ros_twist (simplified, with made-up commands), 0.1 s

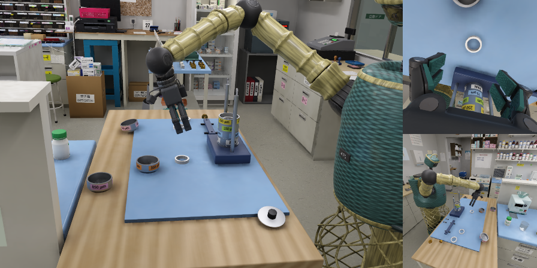R 705 -200 154, -34 1 -94, -3 -100 0, 96. Base. Camera 847 945 581, -17 -91 -37, -99 16 4

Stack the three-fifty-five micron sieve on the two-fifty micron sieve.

twist: {linear: {x: 0.204, y: 0.087, z: -0.082}, angular: {x: -0.03, y: -0.59, z: 0.00}}
gripper: {position: 0.096}
cmd_vel: {linear: {x: 0.000, y: 0.000}, angular: {z: 0.00}}
